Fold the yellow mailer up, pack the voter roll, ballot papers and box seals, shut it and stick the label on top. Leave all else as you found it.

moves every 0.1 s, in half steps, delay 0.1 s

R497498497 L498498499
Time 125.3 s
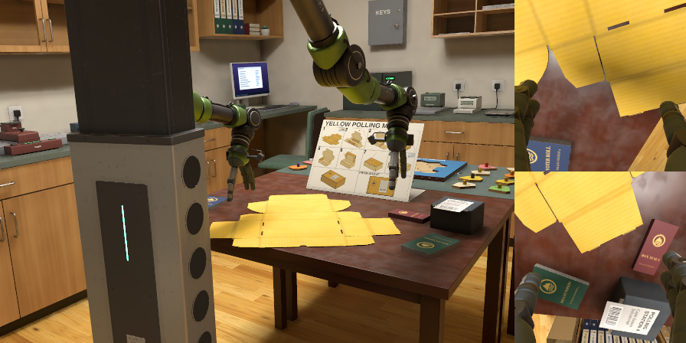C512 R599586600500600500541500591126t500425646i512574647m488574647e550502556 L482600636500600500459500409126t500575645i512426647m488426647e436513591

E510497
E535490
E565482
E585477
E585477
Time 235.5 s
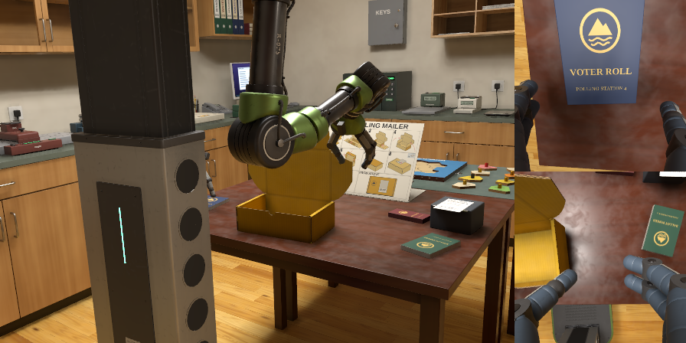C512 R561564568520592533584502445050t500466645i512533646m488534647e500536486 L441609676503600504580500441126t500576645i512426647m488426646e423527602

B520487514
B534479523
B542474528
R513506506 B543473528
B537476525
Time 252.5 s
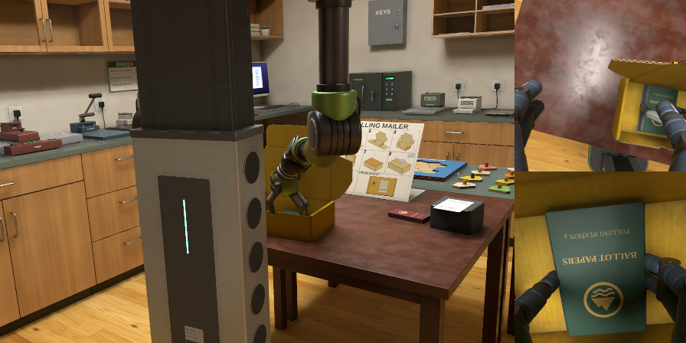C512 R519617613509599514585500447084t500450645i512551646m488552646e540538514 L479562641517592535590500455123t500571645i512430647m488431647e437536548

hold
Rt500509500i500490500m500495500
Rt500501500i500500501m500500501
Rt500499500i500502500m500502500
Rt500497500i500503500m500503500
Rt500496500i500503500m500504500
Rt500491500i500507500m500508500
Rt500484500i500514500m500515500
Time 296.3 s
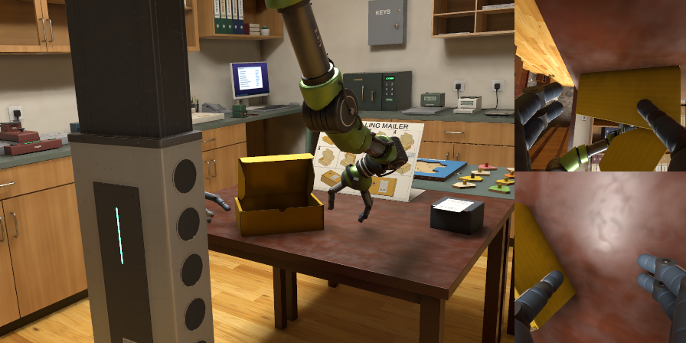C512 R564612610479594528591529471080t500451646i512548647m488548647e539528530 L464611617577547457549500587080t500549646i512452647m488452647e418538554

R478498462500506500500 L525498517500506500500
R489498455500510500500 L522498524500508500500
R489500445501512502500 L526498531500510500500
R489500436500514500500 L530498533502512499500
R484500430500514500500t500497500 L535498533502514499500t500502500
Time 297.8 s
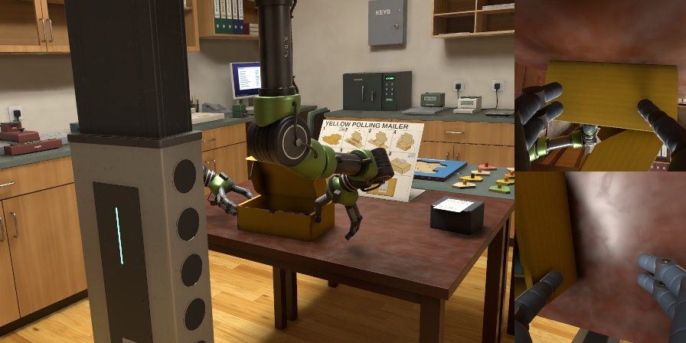C512 R549612576486593533581529450081t500450645i512548647m488548647e508537496 L485611632566547441566500575081t500550645i512452647m488452647e423534583

R519500478 L480498517
R520500483t500502501 L480498513
Rt500503501 Lt500499500
hold
R501498497t500502500
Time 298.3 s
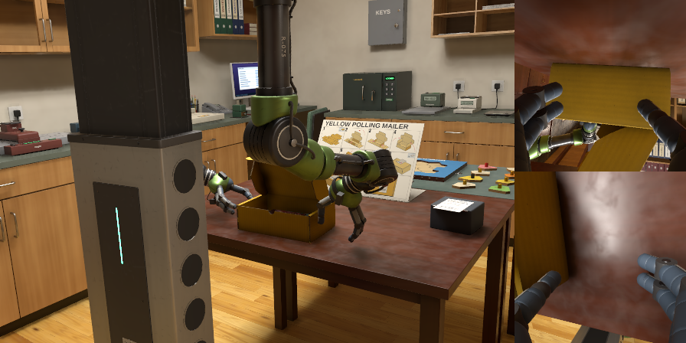C512 R551612572487593533580530448082t500449646i512548647m488548647e507537495 L483611635565547440568500573081t500550645i512452647m488452647e423533587

hold
hold
R526494531t500498500i500503500m500503500 L490458485499496494500
R554488563 L483416468497492488500
R581482591499500498500i500502500 L474378450497488483500
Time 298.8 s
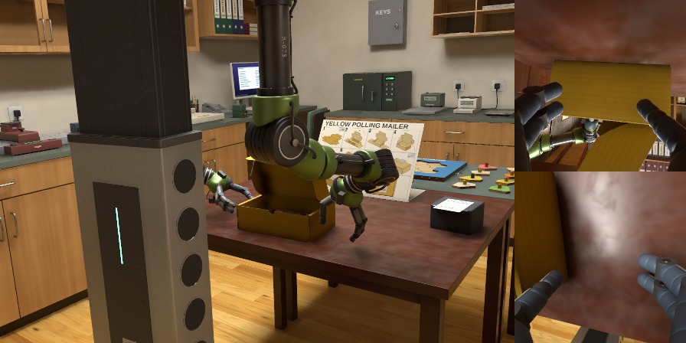C512 R553612574487593533580529448082t500450646i512549647m488549647e508537496 L482608634566546440567500574080t500549645i512452647m488452647e423533586

R592480605496498498500 L471356443497488480500
R597478614492498495500 L470344436496486479500
R598476618487496494500 L470340436495486477500
R577476627483494492500 L490342443493486478500
R549476635483494492500 L521350451494486475500
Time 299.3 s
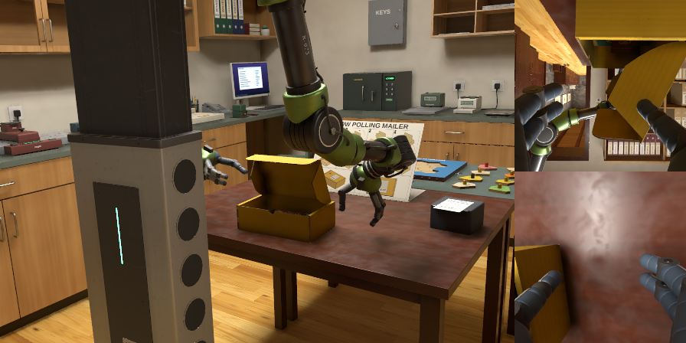C512 R571608595488595528582525448084t500449646i512550647m488551647e528535513 L477580624576536447559493580080t500549645i512452647m488452647e418538559

R497480631482494490500 L567378472494486475500
R447486623482494490500 L609412493494486475500
R403492608482492490500 L641444511494486475500
R379494597482492490500 L655464521495486477500
R367498586483492492500 L628478519496488482500
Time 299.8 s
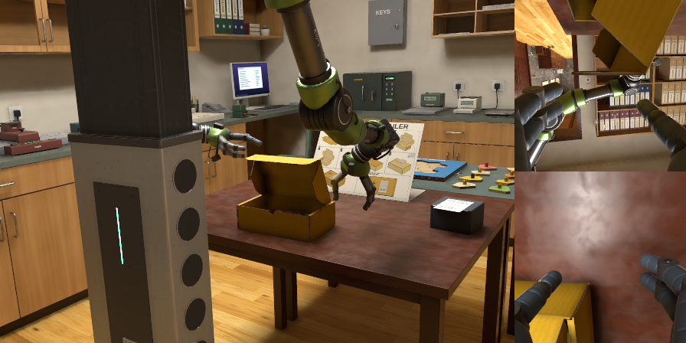C512 R569606618493598516585515449084t500449646i512550647m488551647e538526534 L491561621585524452551488585080t500549645i512452647m488452647e416537549

R362500577483494492500 L580488511
R355502567483494492500
R352504555483494492500
R381504536487494494500
R425502519
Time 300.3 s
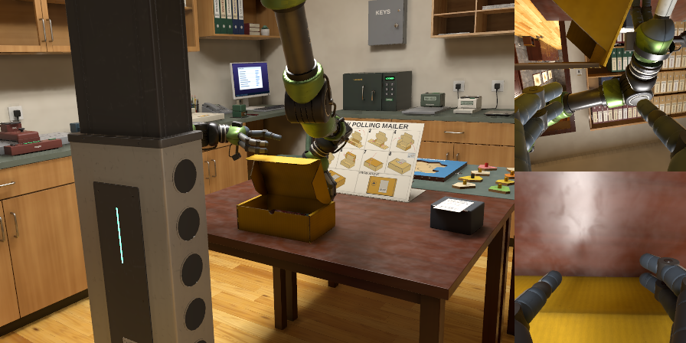C512 R542606633498600503588503452084t500449646i512550647m488551647e529523546 L507558623588516456546486588080t500549645i512452647m488452647e416537554

hold
L502500499
hold
hold
R494506490 L494510490498500501500
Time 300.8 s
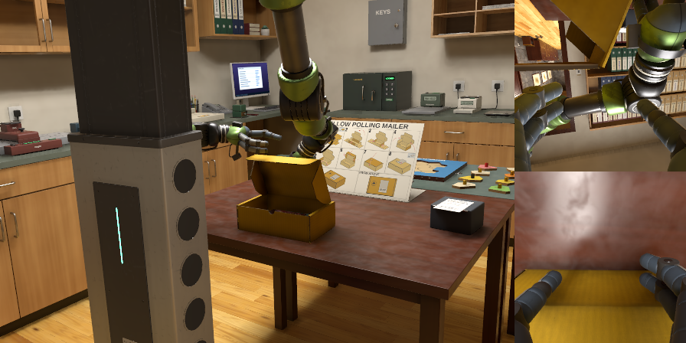C512 R533607636500600500589500454084t500449646i512550647m488551647e526522549 L508558624589516456546486588080t500549645i512452647m488452647e417538554

R487512482 L487526482497500502500
R485512479 L480550472490500506500
R486506481 L479572466485500510500
L478586464481500512500
L480594468480500513500
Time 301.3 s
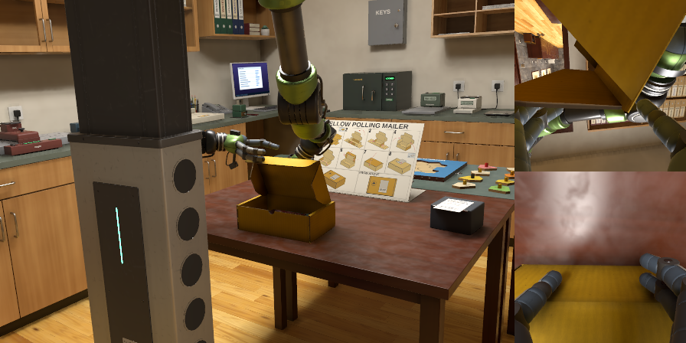C512 R531609633500600500589500454084t500449646i512550647m488551647e525523547 L505567620588516455546493588080t500549645i512452647m488452647e416537552

L483596473479500515500
R500500496 L487594480477500517500
L494582490476500518500
Rt500499500 L499568498477500517500
L505548504484500512500i500502500
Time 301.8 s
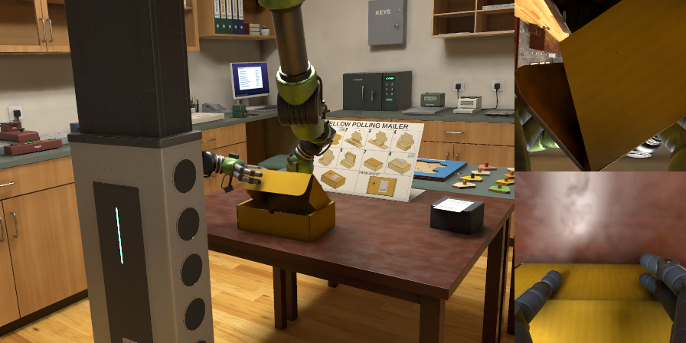C512 R531609633500600500589500454084t500449646i512550647m488551647e525524546 L502584616586518453546511588081t500549645i512450646m488452647e416537552

L507534507i500503500
L508524509501500502500i500504501
L505522508506498499500i500506501
L503520505510498494500
L500518500514498492500t500499500i500503500
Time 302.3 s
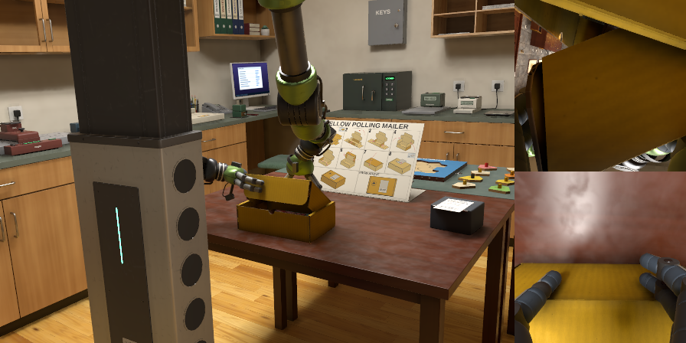C512 R531609633500600500589500454085t500448646i512550647m488551647e525524546 L503591617586519452546517587082t500549645i512448647m488450647e418538557

L499518494517500489500t500495500i500504500m500505500
Rt500500499 L497518492520500487500t500492500i500507500m500508500
Rm500500499 L496520490522500486500t500490499i500509500m500510500
L495520492522500486500t500493500i500507501
L494520490524498485500t500497500i500505500m500507500
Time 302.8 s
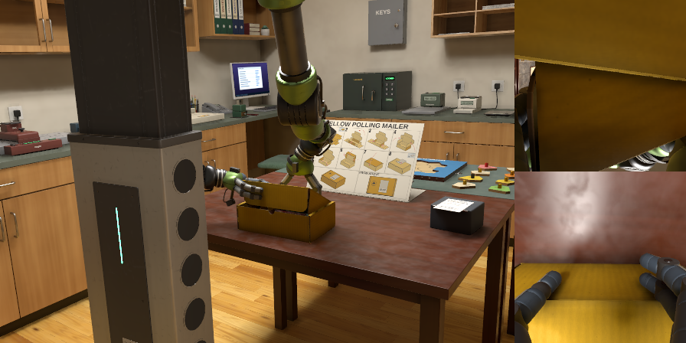C512 R531609633500600500589500453085t500449645i512550647m488550647e525524546 L503595616587517454547503588079t500545645i512449646m488449646e419538559

L495520492524498485500t500499500i500504500m500505500
L496514493t500500501i500503500
Lt500501500m500503500
Rt500500501 Li500502500
Lt500501500i500501501
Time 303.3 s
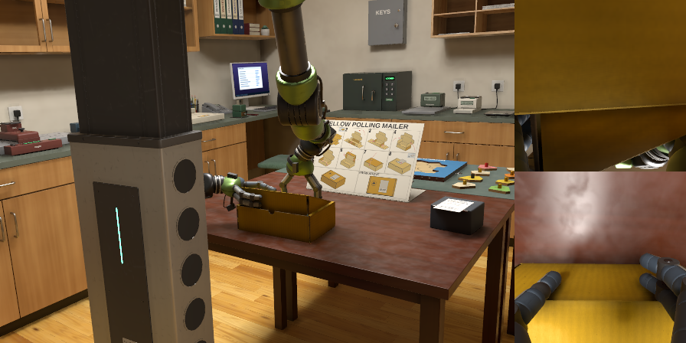C512 R531609633500600500589500454085t500448645i512550647m488550646e525524546 L502598615588516456546490588080t500546646i512449646m488450646e419538560

Rm500500501
L500498500502500499500t500501500m500502500
Lt500499500i500503500m500503501
Lt500496500i500506500m500505501
R499496498t500503500i500497500m500496500 L501498497m500506501
R502488503t500511500i500489500m500489500 L497496492495500508500t500500501i500503500m500503500
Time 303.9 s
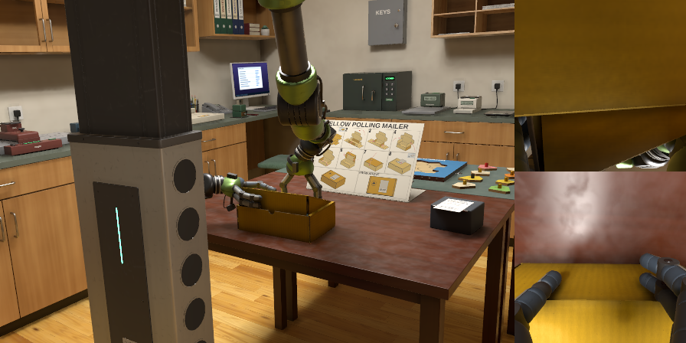C512 R531609633500600500589500454085t500448646i512550647m488551647e525524546 L502598615588516456546489588081t500547646i512447647m488449646e419538561

R508472509t500511500i500489500 L495494484491500515500t500508500i500498500m500497500
R518440506t500511500i500489500m500489500 L493496481484500520500t500512500i500494500m500493500
R529418494503498498500t500512500i500488500m500488500 L493500481483500518500t500511499i500494500m500492500
R559430466518492484500t500512500i500488500m500488500 L493506481483500515500t500509499
R589458435536486468500t500505500i500497500m500497500 L493510485486500511500t500506499i500498500
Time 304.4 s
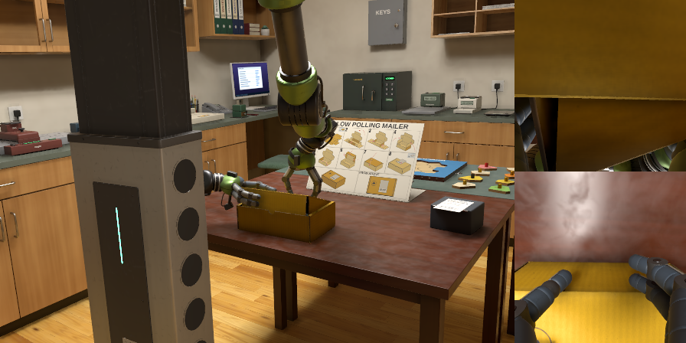C512 R533602634500600500589500454058t500462646i512537647m488537647e525525545 L501597613587520455547498589095t500556646i512444647m488444647e418538556

R613484413547482454500t500509498i500493499m500492499 L494512487488500507500t500505500
R623494402550478445500t500504500i500496500m500496500 L495514489490500506500
R626500400546476438500t500506499i500495499m500495499 L496516490
R626502400541474434500t500513496i500489497m500489497 L499516494t500501500
R625504403536474430500t500503499i500497499m500497499 L498516497t500499500
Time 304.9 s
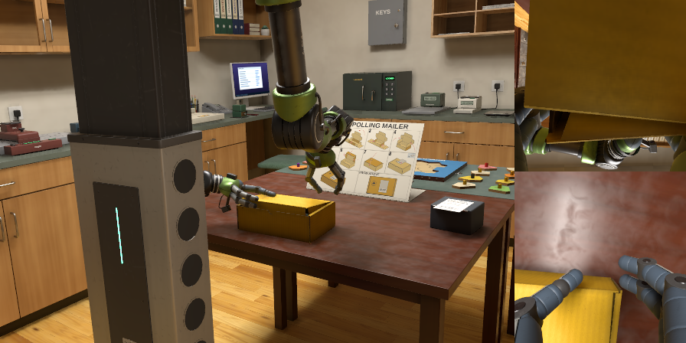C512 R554597619525592529592486463038t500473645i512527647m488528647e520535518 L500600611586521453546507588103t500562645i512442647m488442647e417538555

R624504404530472427500t500497501i500501501m500501501 L498514497
R624504404522472425500 Lt500498500
R624504404515472422500 Lt500498500
R622504405508472422500 Lt500497500
R623506406502470421500
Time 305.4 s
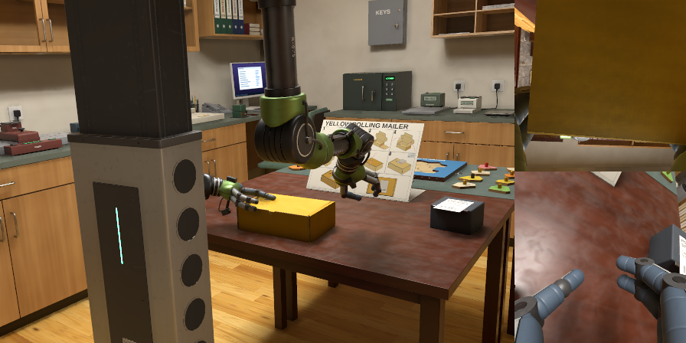C512 R580597601555564554583450474035t500474645i512526647m488526647e512538499 L499602611586521453546508588103t500562645i512442647m488442647e418538556

R621506408494470423500 Lt500496500
R621508408487470423500
R622510409481472425500 Lt500496501
R621514415478472427500 Lt500496501
R616532437472472428500
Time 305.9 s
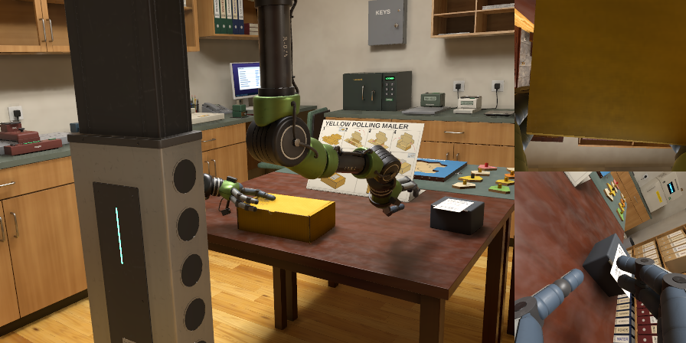C512 R604597584568532566550414491036t500473645i512526647m488526647e509538497 L499602611586522453546508588101t500560645i512442647m488442647e418538556

R606550462468474433500
R575544484473480453500
R542528492483490473500
hold
R503502498 Lt500497501
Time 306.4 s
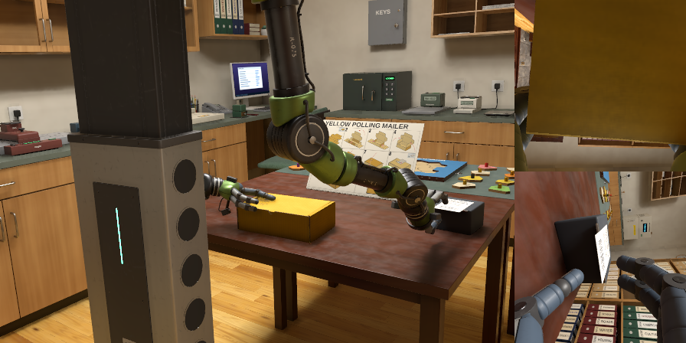C512 R623604576566518573513402512036t500473645i512526647m488526647e519537503 L500602611586522453546508588100t500559645i512442647m488442647e418538556

hold
hold
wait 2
R500500500
R499500503
L500502496
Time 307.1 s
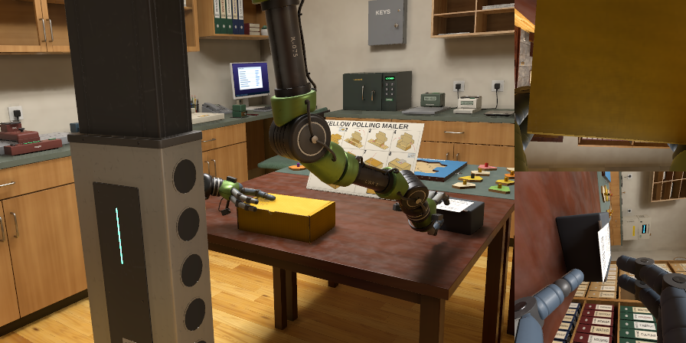C512 R623605576566517573512402513036t500473645i512526647m488526647e520537503 L499602611586522453546508588100t500559646i512442647m488442647e418538556

Lt500498500
R499498498
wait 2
R521502522t500504500i500495500m500494500 L496490498t500491500i500508500m500508500
R539504544 L489474502t500488500i500512500m500512500
R545504550t500504500i500495500 L477446512t500488500i500512500m500512500
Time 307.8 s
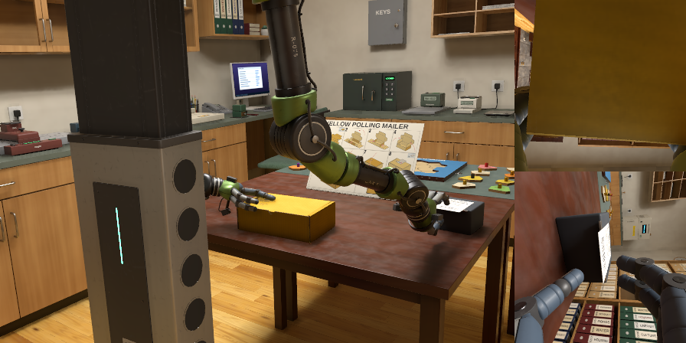C512 R624605577566517573512402513034t500474645i512525647m488525647e521537503 L499602611586522453546508588097t500557645i512443647m488443647e418538556

R534504540t500504500i500495500m500494500 L465426524503502501500t500488500i500512500m500512500
R521500522t500504500i500495500m500494500 L470432531519516507500t500488500i500512500m500512500
R510498513t500504500i500495500m500494500 L481452531539532513500t500488500i500512500m500512500
Rt500504500i500495500m500494500 L494472532553546517500t500488500i500512500m500512500
Rt500504500i500495500m500494500 L501482532561552518500t500488500i500512500m500512500
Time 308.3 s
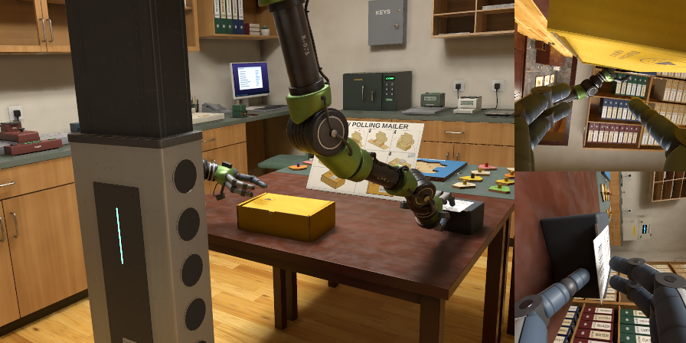C512 R630606584566517573512401513021t500480645i512518647m488517647e530535509 L495592614583526451549505587062t500539646i512460647m488460647e417538553

R501500502t500504500i500495500m500494500 L505484535563554517500t500488500i500512500m500512500
Rt500504501i500494500m500494500 L504484533564556519500t500488500i500512500m500512500
Rt500504501i500494500m500494500 L504484533563556517500t500488500i500512500m500512500
Rt500505500i500494500m500495500 L505484530564556516500t500492500i500512500m500512500
Rt500506500i500494500 L505484530563556515500t500494500i500505500m500506500
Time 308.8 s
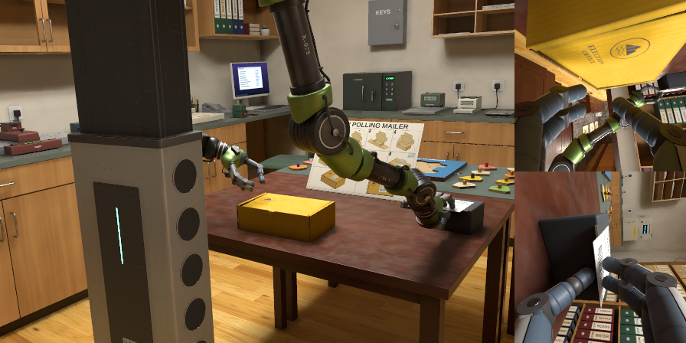C512 R631606585566518573512402513006t500486646i512510647m488508647e531535509 L495589621556560443580480557024t500520646i512479647m488479647e421537564

R496498498t500506499m500498499 L505486530563558515500t500496500i500506500m500505500
R495494496t500506500m500499499 L505486530561558514500t500496499i500502499m500502499
R494488494t500503498i500497498m500495498 L505486530561558514500t500499500i500503500m500502500
R490476487t500505497i500494497m500492497 L505486530561560514500
R485462483t500507495i500491495m500490496 L505486530561560514500m500501500
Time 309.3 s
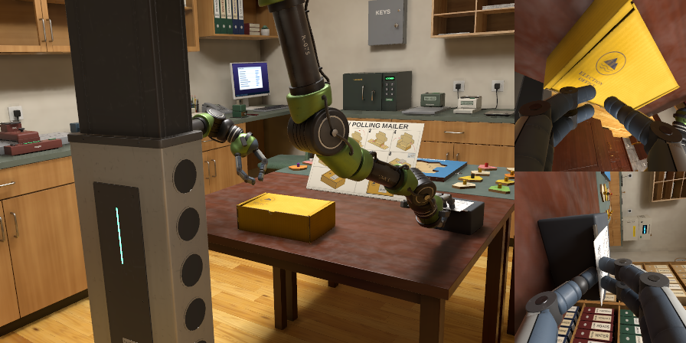C512 R631605585566517573512402513000t500491646i512506648m488506647e530535509 L496587628528587459596474512009t500513645i512487646m488487646e425536571

R477448474t500508496i500493497m500492497 L505486530560562512500
R470436467t500509496 L504486528558562513500
R464428461 L502486529558562513500
R460426459 L502488529553560514500
R456430452 L502490522539544509500
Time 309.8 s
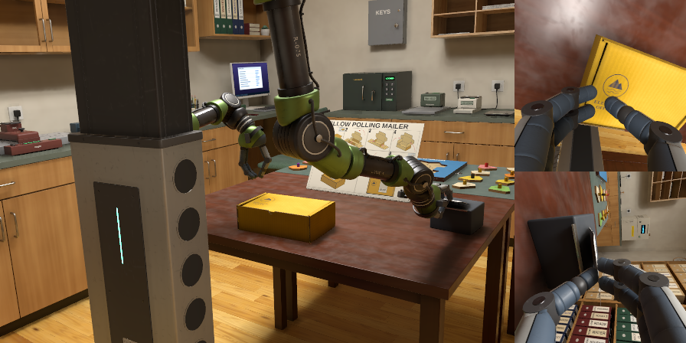C512 R627597581566518573512402513000t500491645i512504646m488504647e521537503 L496585634510599486593486467009t500513646i512488647m488488647e429536574

R455438450 L503494512522526505500
R464456461
hold
hold
hold
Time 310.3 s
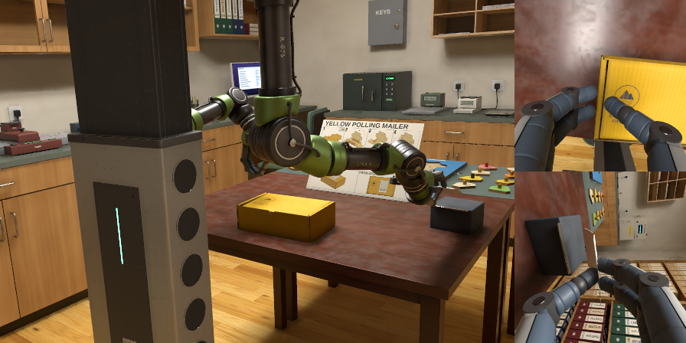C512 R619585572566518573512402513000t500491645i512504646m488504647e509538497 L497584638504600506583500445009t500513646i512488647m488488647e430535574

hold
hold
R455498511500498500500
R410496526500496500500
R374496536500494500500
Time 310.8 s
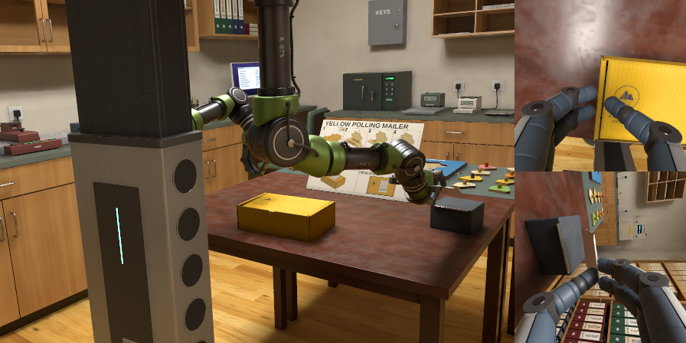C512 R618585572566518573512402513000t500491645i512504646m488504647e508537497 L497584638504600506583500444009t500513646i512488647m488488647e430535574

R361494542502492499500
R357494542502492499500
R357496542502492499500
R357496542500492500500
R358496544500492500500
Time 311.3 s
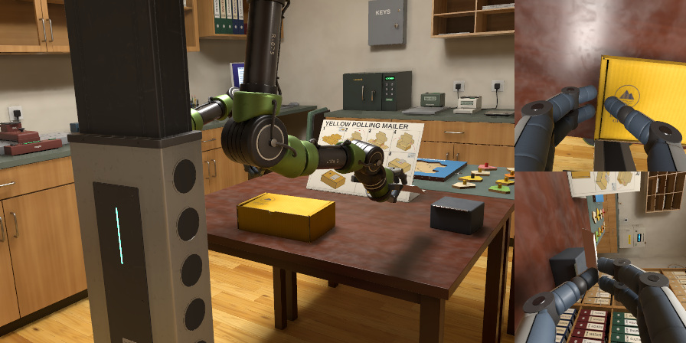C512 R592584580563518575511402514000t500491645i512504646m488504647e496535485 L496584638504600506583500445009t500513646i512488647m488488647e430535574

R358496544502492499500
R357496542502492499500
R357498542502492499500
R357500542501492502500
R358502541501492502500
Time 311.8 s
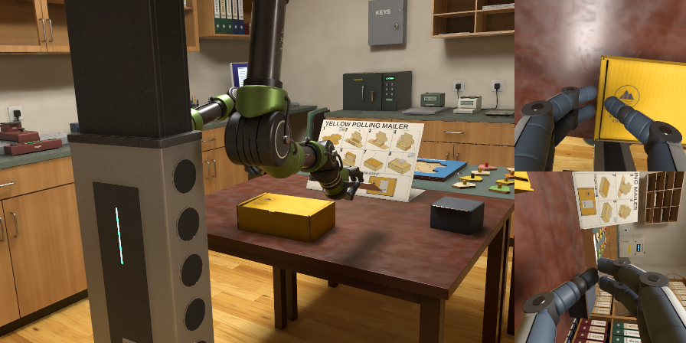C512 R567584588560518578510402514000t500491645i512504646m488504647e500533472 L497584638504600506583500445009t500513646i512488647m488488647e430535574

R358502541503492501500
R357504542502492499500
R356506541
R356506541500494500500
R362506539
